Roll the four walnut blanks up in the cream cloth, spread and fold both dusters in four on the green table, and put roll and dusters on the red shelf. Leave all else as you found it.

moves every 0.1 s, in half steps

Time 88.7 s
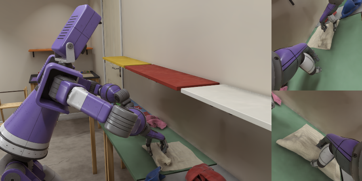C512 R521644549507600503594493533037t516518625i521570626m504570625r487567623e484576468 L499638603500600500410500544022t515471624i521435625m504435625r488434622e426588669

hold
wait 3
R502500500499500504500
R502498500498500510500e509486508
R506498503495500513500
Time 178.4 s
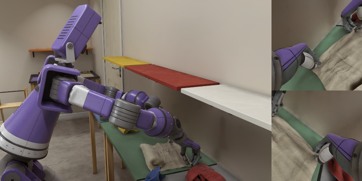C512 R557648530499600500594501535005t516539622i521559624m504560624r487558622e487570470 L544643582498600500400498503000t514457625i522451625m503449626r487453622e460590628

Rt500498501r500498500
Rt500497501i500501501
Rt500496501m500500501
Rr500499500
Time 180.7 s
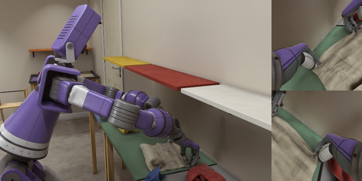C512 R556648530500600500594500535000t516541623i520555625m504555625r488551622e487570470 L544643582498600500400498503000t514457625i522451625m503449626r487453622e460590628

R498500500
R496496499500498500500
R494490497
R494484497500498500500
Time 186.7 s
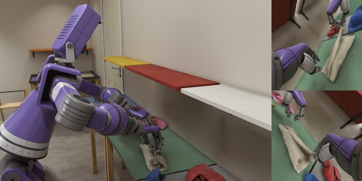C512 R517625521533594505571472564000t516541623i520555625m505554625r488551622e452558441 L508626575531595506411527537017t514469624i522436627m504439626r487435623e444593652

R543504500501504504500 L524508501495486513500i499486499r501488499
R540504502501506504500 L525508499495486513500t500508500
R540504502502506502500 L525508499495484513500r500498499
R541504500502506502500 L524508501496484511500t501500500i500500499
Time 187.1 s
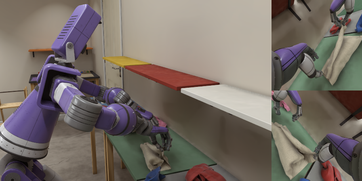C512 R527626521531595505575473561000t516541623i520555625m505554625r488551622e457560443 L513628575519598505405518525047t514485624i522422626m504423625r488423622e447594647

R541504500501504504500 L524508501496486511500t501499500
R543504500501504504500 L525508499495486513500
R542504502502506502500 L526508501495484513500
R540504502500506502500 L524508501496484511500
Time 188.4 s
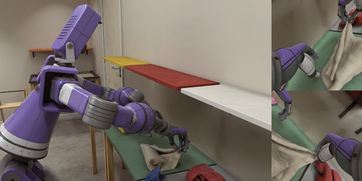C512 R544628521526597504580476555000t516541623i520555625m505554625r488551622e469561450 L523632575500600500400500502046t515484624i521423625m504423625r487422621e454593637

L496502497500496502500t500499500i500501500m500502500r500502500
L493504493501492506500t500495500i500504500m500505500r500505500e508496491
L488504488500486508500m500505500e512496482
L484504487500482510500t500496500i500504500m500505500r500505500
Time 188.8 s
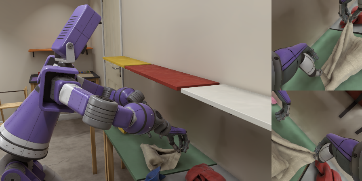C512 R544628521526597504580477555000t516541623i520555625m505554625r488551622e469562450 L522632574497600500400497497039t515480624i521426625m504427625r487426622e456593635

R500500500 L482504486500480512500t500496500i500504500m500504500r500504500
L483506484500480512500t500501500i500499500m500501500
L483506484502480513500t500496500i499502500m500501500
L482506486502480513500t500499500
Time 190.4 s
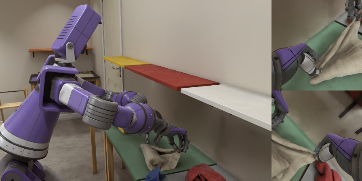C512 R544628521526597504580476555000t516541623i520555625m505554625r488551622e469562450 L518637565483599495407483467030t515476625i521431626m504430625r487430621e459595621

L509520485500494500500
L505522493
L505522497500498500500
L502518498
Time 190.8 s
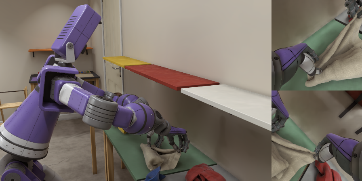C512 R544628521526597504580476555000t516541623i520555625m505554625r488551622e469562450 L519642563483598495408482465030t515475625i521431626m504430625r487430621e459597618

L502514498
hold
hold
hold
Lt500494500i500507500m500505500r500505500
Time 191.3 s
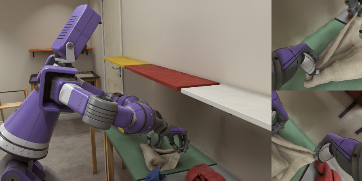C512 R544628521526597504580476555000t516541623i520555625m505554625r488551622e469562450 L519643563483598495408483465030t515475625i521431626m504430625r487430621e459597618

hold
Lt500494500i500507499m500505500r500505500
Lt500496500m500505500r500505500
Lt500497499i500504499m500501500r500508500
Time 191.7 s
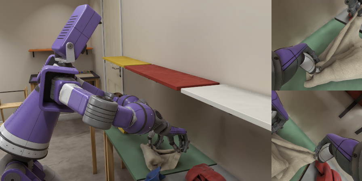C512 R544628521526597504580476555000t516541623i520555625m505554625r488551622e469562450 L519643563483598495408483465015t515468625i521439625m504437625r487437622e459597618

Lt500493498i500506499m500502499r500507500
Lt500491497i500507499m500502499r500505500
hold
L502502500
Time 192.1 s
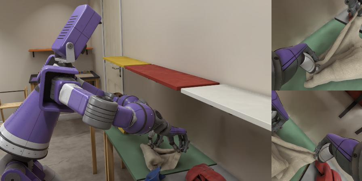C512 R544628521526597504580476555000t516541623i520555625m505554625r488551622e469562450 L519643563483598495408483465004t515461622i521445624m504439624r487443622e459597618

Lt500498500m500501500r500501500
L502502500t500500501
L502500500t500502501i499500500r500502500
L504500501
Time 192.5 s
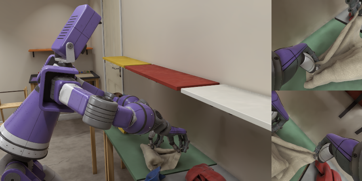C512 R544628521526597504580476555000t516541623i520555625m505554625r488551622e469562450 L520643563483598495408483465004t515462623i521445624m504440624r487445622e459597617

Lt500502501i500500501r500502500
Lt500502501i501499501
Lm500500501
Lr500501500
Li500501500m500501500
Lm500501500r500501500
Lt500496499i499503499m500502499
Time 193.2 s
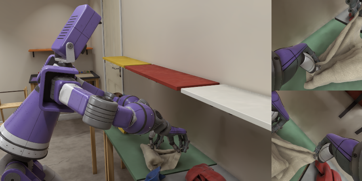C512 R544628521526597504580476555000t516541623i520555625m505554625r488551622e469562450 L520643563483598495408483465006t515464624i521445625m504440625r487447622e459597617

Lt501492497i499505498m500503499r500501500
Lt501491497
Li500504499
hold
hold
Li500505498m500501500
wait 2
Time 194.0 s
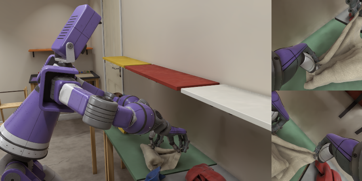C512 R544628521526597504580476555000t516541623i520555625m505554625r488551622e469562450 L520643563483598495408483465001t515460623i521446625m504443624r487448622e459597617

R496498499 L500494502501504496500
R490494500500498500500 L500486502501508494500
R484490499500496500500 L502476502502512490500e502488521
R480488498498496500500 L501470504503514486500e503486525
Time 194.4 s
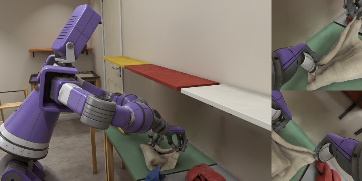C512 R542627521526597504579477556000t516541623i520555625m505554625r488551622e468561449 L520640564489599497405488471000t515460623i521446625m504444624r487448622e459596620

R478488500498494500500 L501468506505514485500
R475488501498494500500 L499472506505516487500
R476488499500496500500 L499472506503516486500
R478490500500496498500 L496476509503516486500
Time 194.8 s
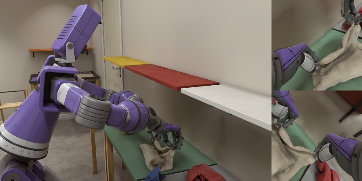C512 R537624521526596504577477559000t516541623i520555625m505554625r488551622e464560447 L521634565499600500402499482000t515460623i521446625m504444624r487448622e458594625

R478492500498496498500 L496478509503516486500
R476492499498496498500 L496478509505516487500
R474492499498496498500 L494478509505516487500
R473492501500494498500 L494478509503518484500
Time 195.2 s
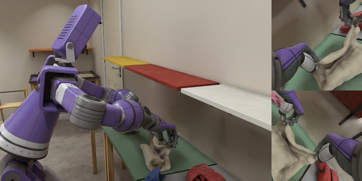C512 R533622521528596504575476561000t516541623i520555625m505554625r488551622e460559445 L520629567509600503401509492000t515460623i521446625m504444624r487448622e457593631

R475492501 L496480509503516486500
R475492501500496500500 L496480509503516486500
R480494500498496498500 L497482507502514488500
R486496499 L499488506501510492500
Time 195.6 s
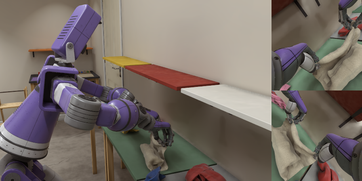C512 R527621521529596505573475564000t516541623i520555625m505554625r488551622e457559443 L519625569520598503402519505000t515460623i521446625m504444624r487448622e455592637

L500494502
R498500500
hold
hold
hold
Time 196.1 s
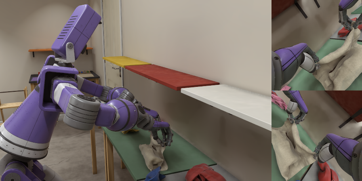C512 R527621521529596505573475564000t516541623i520555625m505554625r488551622e456559443 L519624569520598503402520506000t515460623i521446625m504444624r487448622e454592638

hold
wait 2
R494500499 L494500501502502498500e501494506
R486502497500500502500 L487500502502504498500
R476504496499500504500 L481500503500506500500
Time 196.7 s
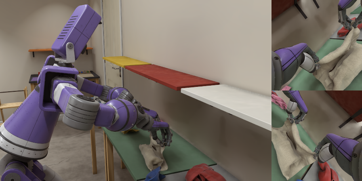C512 R525621521529596505573475564000t516541623i520555625m505554625r488551622e455559442 L518624570521598504402521507000t515460623i521446625m504444624r487448622e454591639

R468504496 L473504501500506502500
R466506496499500504500 L471504503502506500500
R467506494499500506500 L471504503502508500500
R469508494 L473504501502508502500
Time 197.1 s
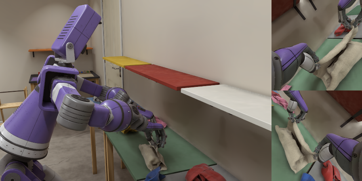C512 R519622520526597504573478564000t516541623i520555625m505554625r488551622e451558441 L513625570521598503403520512000t515460623i521446625m504444624r487448622e452592642

R469508494499500506500 L473506501502506502500
R468512496499500508500 L475508501502504502500
R470514496499500508500 L475510501500504502500
R472516497499500508500 L476514499499504504500
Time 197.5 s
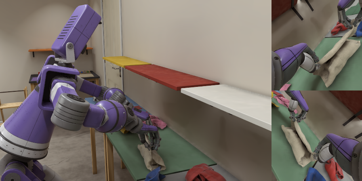C512 R512624519521598503574482564000t516541623i520555625m505554625r488551622e448557439 L507627570519598503403519516000t515460623i521446625m504444624r487448622e450594644

R474516495500500510500 L478516500501504506500e492500509
R474520495500500510500 L480516500501504506500e495498507
R474522497498500510500 L480516500499504506500
R476522498498500510500 L480520500499502506500
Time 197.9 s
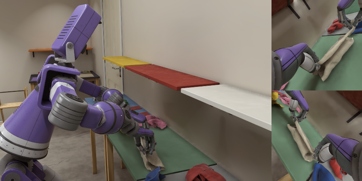C512 R506628518515599503575487564000t516541623i520555625m505554625r488551622e447557439 L502630570515599502403515519000t515460623i521446625m504444624r487448622e448594646

R478522498498500512500 L482520501499502506500
R480526496498500512500 L482522501
R480528496498498510500 L484522501499500504500
R482528497498498510500 L484522501501500506500
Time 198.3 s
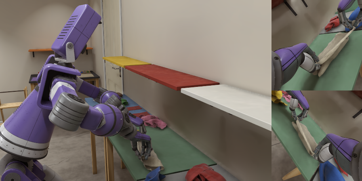C512 R501634517507600501576494565000t516541623i520556625m505554625r488551622e448557439 L498635570512599501403512520000t515460623i521446625m504444624r487448622e446597647

R484528497498500510500 L486522501501500506500
R488524498498500510500 L490520500499500504500
R492518499 L492514500
R496510499499500504500 L496506501500500502500
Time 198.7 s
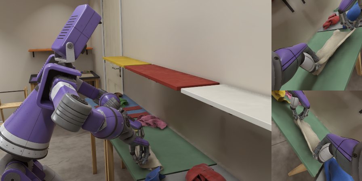C512 R498639517501600500576499565000t516541623i520556625m505554625r488551622e449558440 L496639570509600501402509520000t515460623i521446625m504444624r487448622e444599647

hold
hold
L500500500
hold
R500502500 L498504500
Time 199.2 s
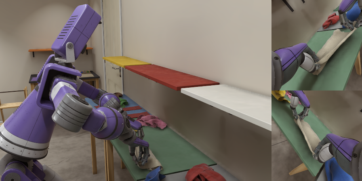C512 R498639517500600500576500565000t516541623i520556625m505554625r488551622e450558440 L496639570509600501402508520000t515460623i521446625m504444624r487448622e444599647

R500506500 L496506501499498504500
R502512502 L492510500497496506500
R502514502 L490512498497496506500
R504516503 L490514498499496506500e500502498
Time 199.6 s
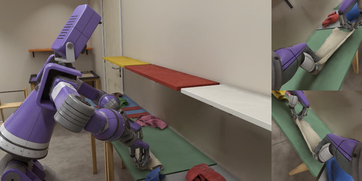C512 R498642517500600500576500565000t516541623i520556625m505554625r488551622e451559441 L494641570505600500402505517000t515460623i521446625m504444624r487448622e443600646

R504516501 L490514498499496506500
R504516503 L490514498499494506500
R502516502 L490516500501494506500
R502512500 L492512499
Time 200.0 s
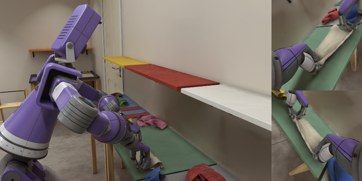C512 R499645517500600500576500565000t516541623i520556625m505554625r488551622e453560442 L492644569501600500401501514000t515460623i521446625m504444624r487448622e443601645

R502508500 L494510499502498502500
R502504500
hold
hold
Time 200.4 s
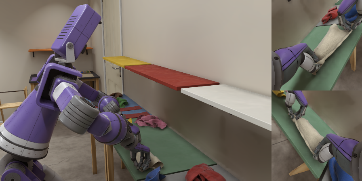C512 R499646517500600500576500565000t516541623i520556625m505554625r488551622e454561442 L491645569500600500401500513000t515460623i521446625m504444624r487448622e443601645

hold
hold
L500502500
hold
L500502500500500502500
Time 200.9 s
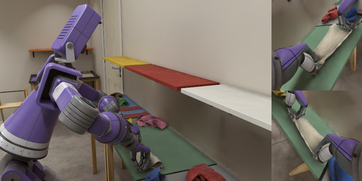C512 R499646517500600500576500565000t516541623i520556625m505554625r488551622e454561442 L491645569500600500401500513000t515460623i521446625m504444624r487448622e443601645

hold
hold
hold
hold
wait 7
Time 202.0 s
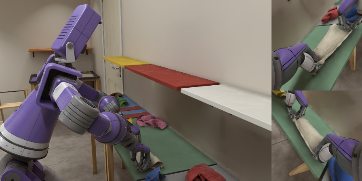C512 R499646517500600500576500565000t516541623i520556625m505554625r488551622e454561442 L491645569500600500401500513000t515460623i521446625m504444624r487448622e443601645

hold
hold
hold
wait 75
Rt500504499m500499500 Lt501495499i499504499
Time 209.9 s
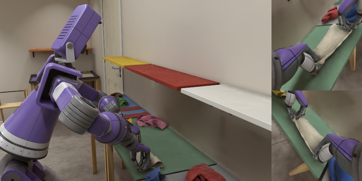C512 R499646517500600500576500565000t516541623i520556625m505554625r488551622e454561442 L491645569500600500401500513000t515460623i521446625m504444624r487448622e443601645

Rt500499500i500501500m500503500r500505500 Lt500501500i499500499m500497500r500496500
Rt499492501i501506500m499507500r500507499 L498502500t500508501i500493500m500494501r500490500
Rt499489501i501509500m499509500r500512500 Lt500511501i500490500m500493501r500490500
Ri500507501 Li500490501m500495501r500491500
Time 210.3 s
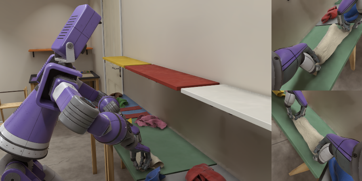C512 R499646517500600500576500565011t515535624i521561625m504561625r488559621e454561442 L491645569500600500401500513012t515466624i521440625m504438625r487440622e443602645

Lt500505501i500495500
Rr500502500 Li500499500
Rr500501500
hold
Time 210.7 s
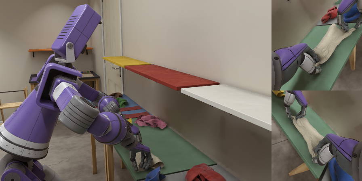C512 R499646517500600500576500565019t515530624i521564626m504564625r487564622e454561442 L491645569500600500401500513020t515471625i521436625m504436625r487435622e443601645

hold
hold
R498498500
hold
hold
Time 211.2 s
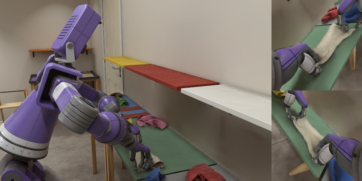C512 R499646517500600500576500565019t515530624i521564626m504564625r487565622e454560442 L491645569500600500401500513020t515471625i521436625m504436625r487435622e443601645

hold
R500498500 L494500501
R498496502 L488500500
R496492501 L482502499500502502500
R496488499 L478502498502504502500
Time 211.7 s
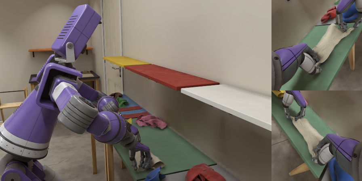C512 R499645518500600500576500565019t515530624i521564626m504564625r487565622e453560442 L489645569499600500401499513020t515471625i521436625m504436625r487435622e442602645

R496486499 L476502499502504502500
R496486501500502500500 L478500500499504504500
R499480506500504500500 L479492504499506504500
R502472513500506502500 L482480509500508502500
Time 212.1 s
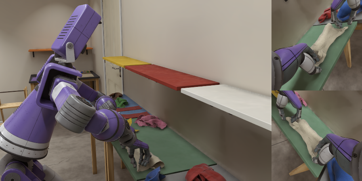C512 R498641518500600500577500564019t515530624i521564626m504564625r487565622e452559441 L484645569497600500402497517020t515471625i521436625m504436625r487435622e441602647

R505466517498510502500 L489468516500508500500e502476523
R506462523498512502500 L496464522500510500500
R509462528498514502500 L503464527500510498500
R510468532500514502500 L510468532500508498500
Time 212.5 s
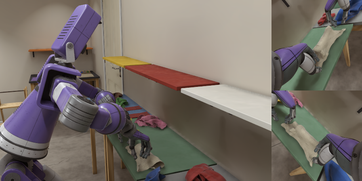C512 R499633522498600499582502557019t515530624i521564626m504564625r487565622e455560442 L483638574498600501403498524020t515471625i521436625m504436625r487435622e440597652

R513474539500512500500 L516472534499506496500
R516476544500512500500e554506528 L520472536499506496500
R516480546500514498500e557502531 L521474539499506496500
R516480546502514498500 L521474541497506495500
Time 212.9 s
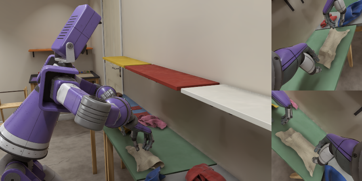C512 R502629530498600499586502550019t515530624i521564626m504564625r487565622e465561448 L486632580500600500404500528020t515471625i521436625m504436625r487435622e437591660

R516484546502512498500 L519474538497506495500
R516484544500512498500 L520474536499506494500
R513486537500510498500 L517478530499506496500
R509490526500508498500 L512486521498504498500
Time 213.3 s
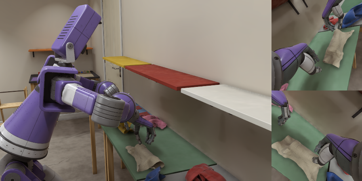C512 R505625540499600500591501542019t515530624i521564626m504564625r487565622e476562456 L490627588504600499405505532020t515471625i521436625m504436625r487435622e433586666

R504494513 L506492511
hold
hold
hold
R500504508t500494500i500506499m500506500r500506500 L498500510500498498500
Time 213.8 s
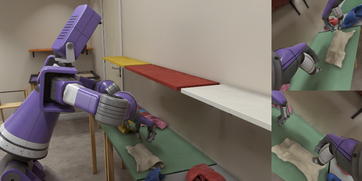C512 R506624542500600500592500540019t515530624i521564626m504564625r487565622e477562457 L491625590505600498406505533020t515471625i521436625m504436625r487435622e432585667

R501506514t500488500i500511499m500511500r500510500 L498498520500496498500
R500508522t500484500i500516500m501515500r500511500 L498496534500492498500e476486520
R501510529t500482500i500517500m501516500r500516500 L496496544498490498500e467482526
R500512531t500486500i500514500m500514500r500513500 L495494548499490496500
